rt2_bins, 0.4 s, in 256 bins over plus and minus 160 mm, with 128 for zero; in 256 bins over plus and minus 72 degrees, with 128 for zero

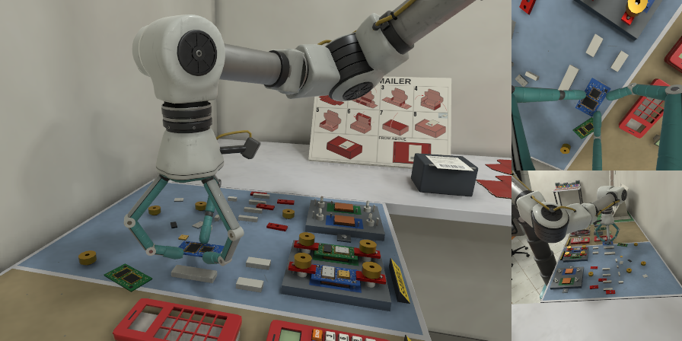R 481 -84 19, -1 -5 -100, 0 100 -5, 38, tips 0 -28 168, 20 13 167, -21 13 167. Base. Camera 308 315 298, 21 -93 -30, -97 -22 2

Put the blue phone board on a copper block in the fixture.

0 77 78 134 127 128 128 221 128 128 128 128 128 128 128 128 128 128 128 128
